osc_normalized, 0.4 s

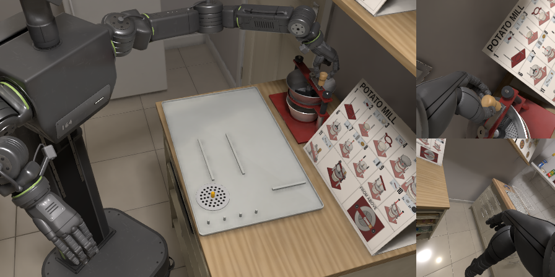R 401 -299 318, 0 0 -100, 100 0 0, 81, tips 13 -10 103, 18 89 104, 3 90 105, -11 90 102, -24 88 86. L 569 586 229, -1 -1 -100, -87 -49 1, 19, tips 13 -25 104, 19 -56 105, 5 -57 105, -9 -36 47, -18 -35 43. Base. Camera 848 -521 1012, -38 60 -70, 84 54 0

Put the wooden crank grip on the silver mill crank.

[0.000, 0.000, 0.000, 0.000, 0.000, 0.000, -1.00, 0.000, 0.000, 0.000, 0.000, 0.000, 0.000, 0.000, 0.000, 0.000, 0.000, 0.000, 0.000, 0.000, 0.000, 0.000, 0.004, -0.003, -0.042, 0.000, 0.000, 0.000, 0.90, 0.000, 0.000, 0.000, 0.000, 0.000, 0.000, 0.000, 0.000, 0.000, 0.000, 0.000, 0.000, 0.000, 0.000, 0.000, 0.000, 0.000, 0.000]
